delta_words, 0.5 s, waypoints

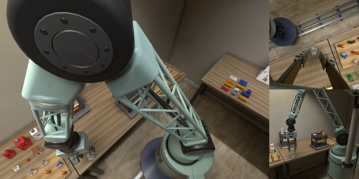R -275 844 158, 1 100 0, -97 1 -25, 52. Base. Camera 930, 1 80 60, 100 -1 0

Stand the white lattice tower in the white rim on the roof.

R down 62 tipaway 0 B500500500
